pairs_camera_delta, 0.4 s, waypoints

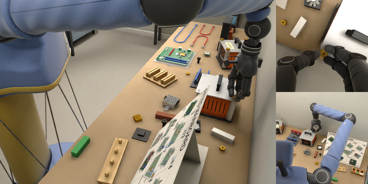R 378 10 906, 0 82 58, 3 -57 82, 7, tips 0 -15 176, 15 15 177, -15 14 177. Base. Camera 662, 1 -82 -57

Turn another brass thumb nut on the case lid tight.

position x=-3 y=+0 z=+2 rotation rx=-0.3 ry=+37.5 rz=+26.1 grip=-7 thumb thumb_x=+0 thumb_y=+9 thumb_z=-4 index index_x=+0 index_y=-5 index_z=-2 middle middle_x=+0 middle_y=-6 middle_z=-3 | base forward=+0 left=+0 turn_left=+0.0
